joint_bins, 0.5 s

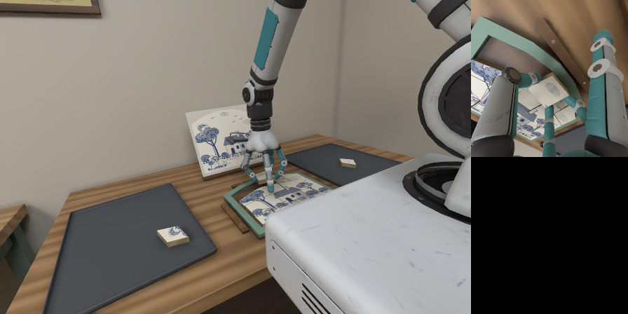R joints 2 29 115 -3 37 95, 533 -21 45, -2 -3 -100, -8 -100 3, 55, tips 0 -36 146, 100 -33 140, 21 28 146, -21 29 146, -90 -29 145. Torso joints 692. Base. Camera -8 317 341, 86 -38 -34, -43 -90 -9

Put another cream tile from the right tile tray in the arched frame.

130 133 125 131 129 124 65 128 128 128 128 128 128 128 128 128 128 128 128 128 128 128 128 128 128 128
